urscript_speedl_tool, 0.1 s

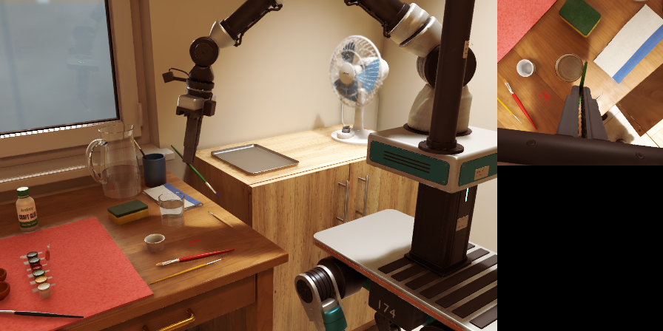R -158 360 1128, -19 98 -2, 32 8 94, 5. Camera 1290, 0 32 95, 100 1 0

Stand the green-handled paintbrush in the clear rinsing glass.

speedl(in_tool([0.184, -0.094, -0.028, -0.08, 0.57, -0.63]), a=5)
rq_move(255)
